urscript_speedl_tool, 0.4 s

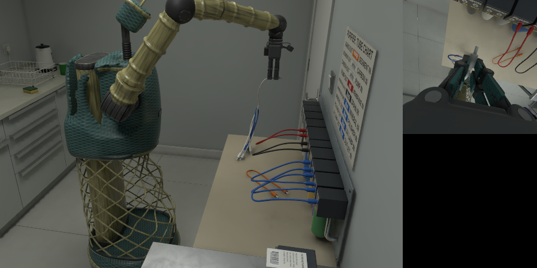R 340 452 1670, 1 100 -1, -20 -1 -98, 13. Base. Camera 1688, 0 41 91, 100 0 0

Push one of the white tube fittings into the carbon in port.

speedl(in_tool([0.032, 0.053, -0.108, 0.00, 0.00, 0.00]), a=5)
rq_move(255)
set_base([0.000, 0.000, 0.000])
